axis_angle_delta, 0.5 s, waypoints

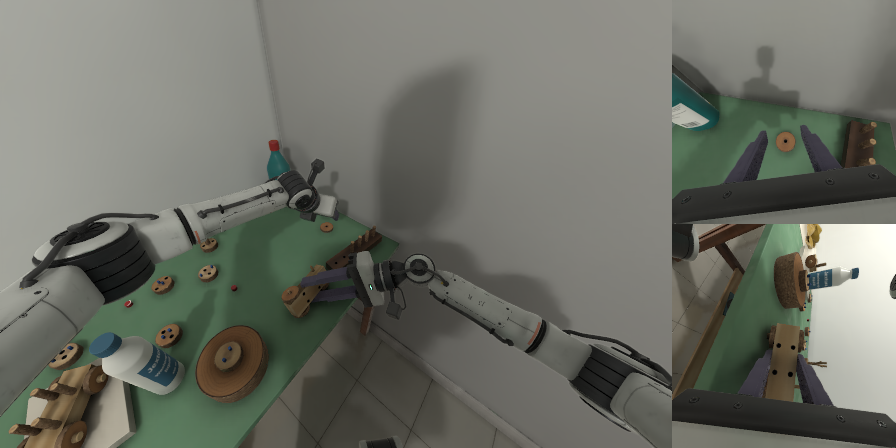R 450 24 763, 14 92 -37, 26 33 91, 43. L 698 -28 791, 58 -27 -77, -42 -91 1, 61. Base. Head -6 43. Camera 152 -8 1257, 73 -7 -68, -10 -100 0

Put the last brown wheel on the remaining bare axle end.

right position: 0.0 0.0 -0.1; rotation: -0.96 -0.23 0.15 0.3; gripper: 3.3
left position: 0.6 -0.1 -0.8; rotation: -0.06 -0.95 -0.29 0.8
base: 0.0 0.0 0.0
